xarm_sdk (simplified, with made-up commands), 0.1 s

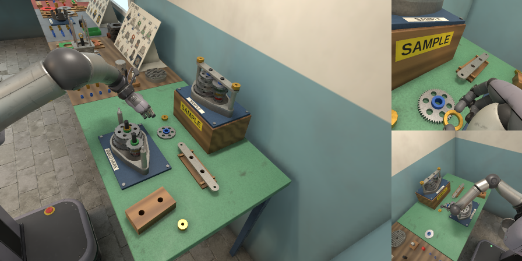R 572 -31 79, 44 10 -89, 19 -98 -2, 11, tips 14 22 90, 14 55 92, 5 37 56, -9 35 50. Base. Camera 301 -685 636, 46 59 -67, 84 -54 10
arm.set_servo_cartesian([572.1, -31.3, 79.0, -179.0, -26.6, 10.3])
arm.set_gripper_position(117)
arm.move_thumb(13.9, 22.1, 90.4)
arm.move_index(14.5, 54.8, 91.8)
arm.move_middle(5.3, 36.9, 56.5)
arm.move_ring(-8.6, 34.6, 50.2)
base.move(0.0, 0.0, 0.0)

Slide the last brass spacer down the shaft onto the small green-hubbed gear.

arm.set_servo_cartesian([555.3, -47.7, 107.2, -179.0, -26.6, 12.3])
arm.set_gripper_position(90)
arm.move_thumb(13.7, 23.2, 89.5)
arm.move_index(14.5, 51.9, 90.7)
arm.move_middle(5.4, 36.9, 55.9)
arm.move_ring(-8.6, 34.6, 50.3)
base.move(0.2, -0.1, 0.0)
